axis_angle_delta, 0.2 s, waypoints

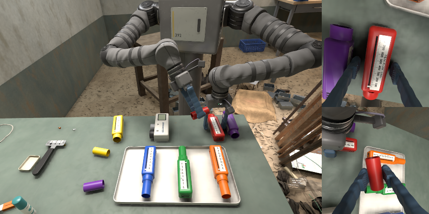R 535 150 172, 24 55 -80, 72 45 53, 27. L 419 212 23, 0 0 -100, 37 -93 0, 65. Camera 1073 225 609, -74 -31 -60, -35 94 -6

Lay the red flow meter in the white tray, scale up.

right position: 0.0 0.0 0.0; gripper: 1.4
left position: 0.0 0.0 0.0; gripper: 3.0
